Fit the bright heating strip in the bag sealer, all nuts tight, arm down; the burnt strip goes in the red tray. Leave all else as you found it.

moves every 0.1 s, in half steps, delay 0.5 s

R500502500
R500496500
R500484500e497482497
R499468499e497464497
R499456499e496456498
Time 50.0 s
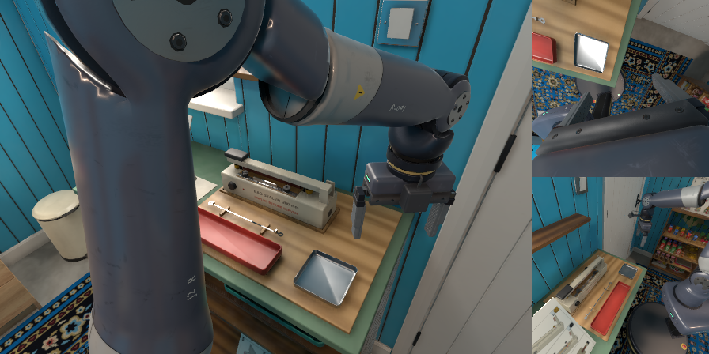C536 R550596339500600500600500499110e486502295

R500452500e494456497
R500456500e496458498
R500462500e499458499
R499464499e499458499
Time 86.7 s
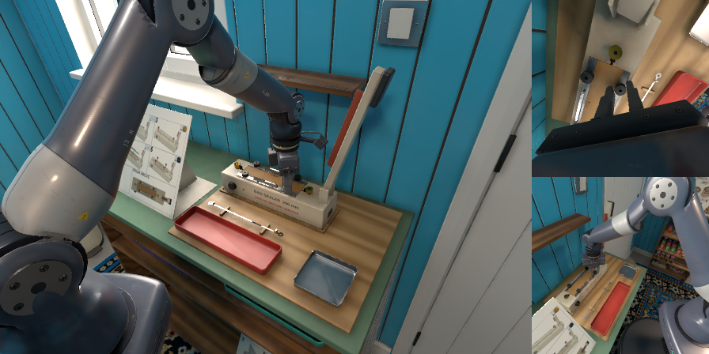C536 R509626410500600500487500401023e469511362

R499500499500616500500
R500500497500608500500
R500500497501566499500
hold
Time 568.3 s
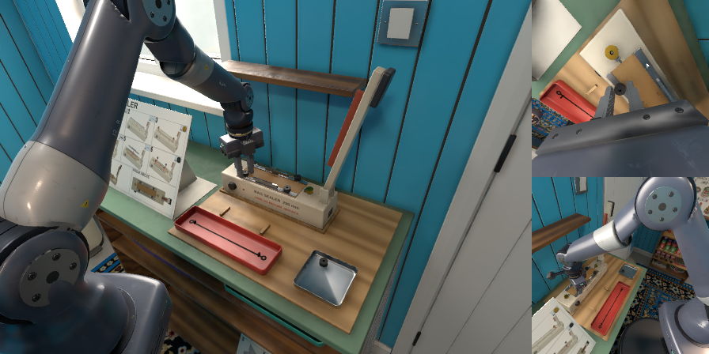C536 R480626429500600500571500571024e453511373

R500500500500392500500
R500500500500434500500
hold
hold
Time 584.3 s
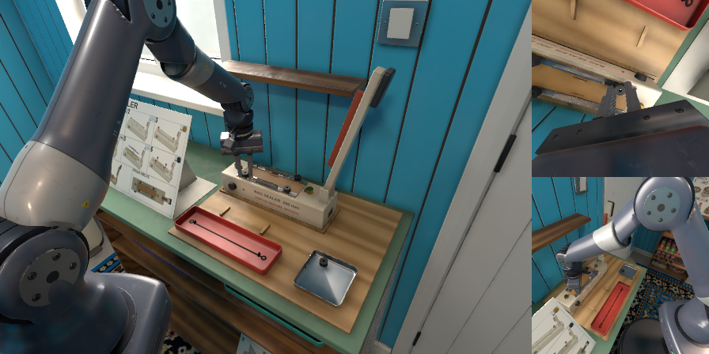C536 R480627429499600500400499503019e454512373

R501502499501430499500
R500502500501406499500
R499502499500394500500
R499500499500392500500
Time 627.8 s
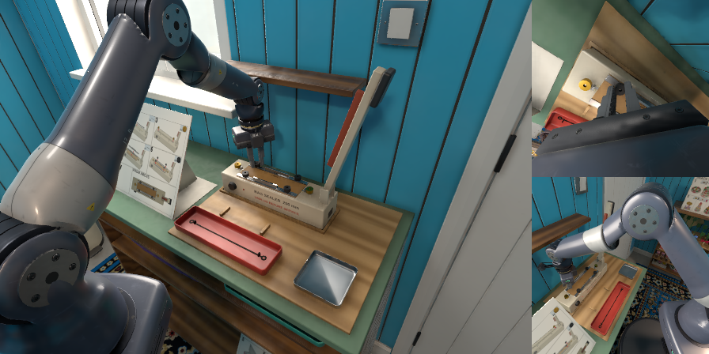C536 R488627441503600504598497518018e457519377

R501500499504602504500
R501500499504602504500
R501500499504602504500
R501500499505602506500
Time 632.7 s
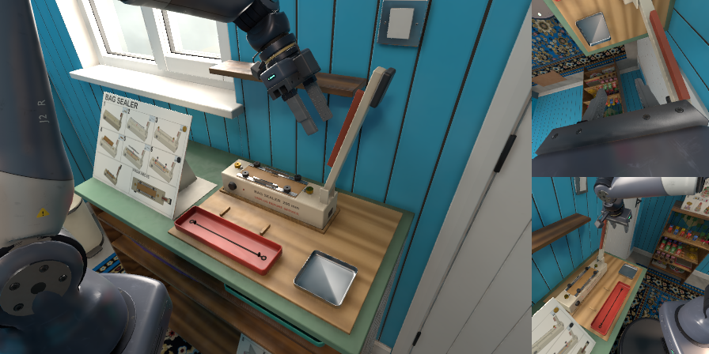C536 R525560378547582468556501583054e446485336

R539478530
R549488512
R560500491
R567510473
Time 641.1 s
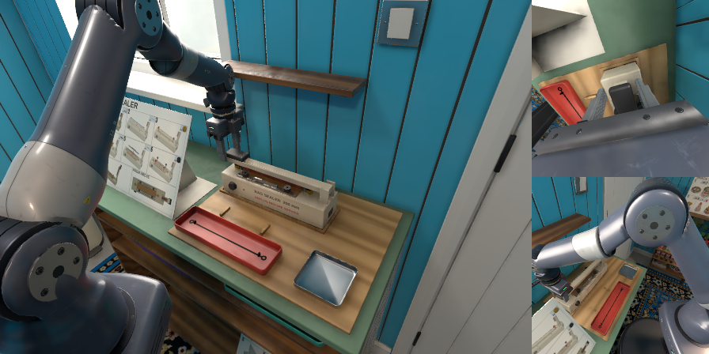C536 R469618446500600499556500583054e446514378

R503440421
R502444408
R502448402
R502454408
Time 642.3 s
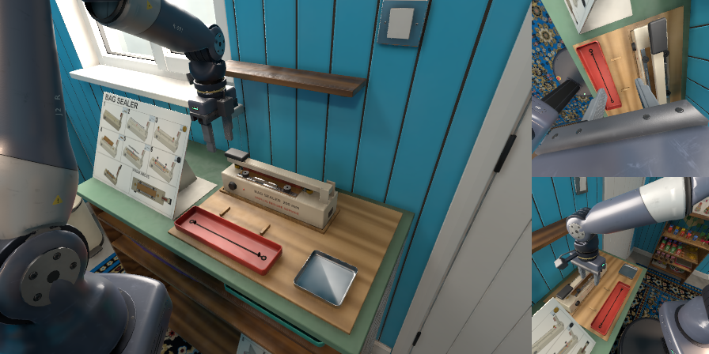C536 R469590411500600501556500583054e440487344

hold
hold
R501502499
hold
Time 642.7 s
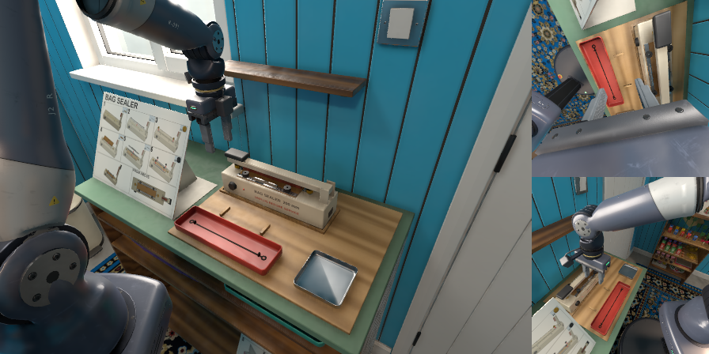C536 R469589409500600500556500583054e440487343

hold
hold
hold
hold
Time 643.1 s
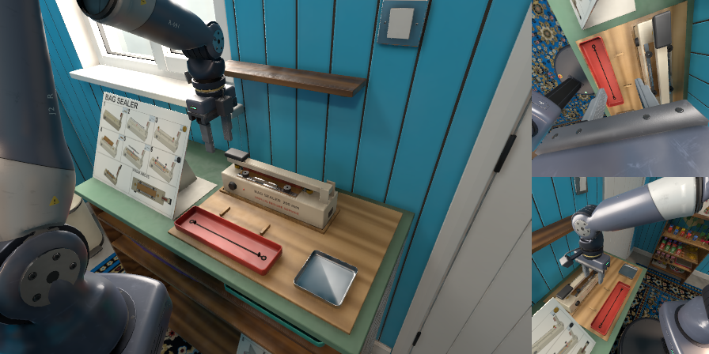C536 R469589409500600500556500583054e440487344

hold
hold
hold
hold
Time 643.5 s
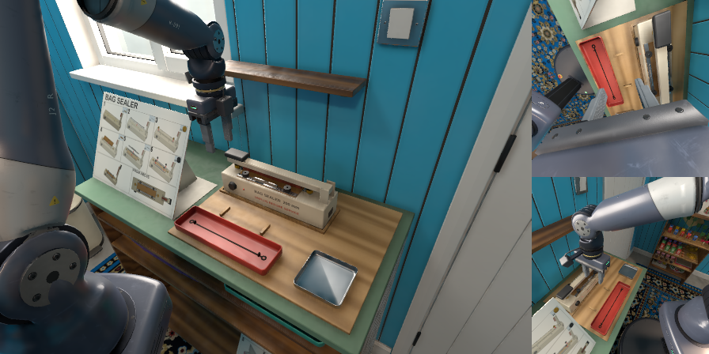C536 R470589409500600500556500583054e440487344

done
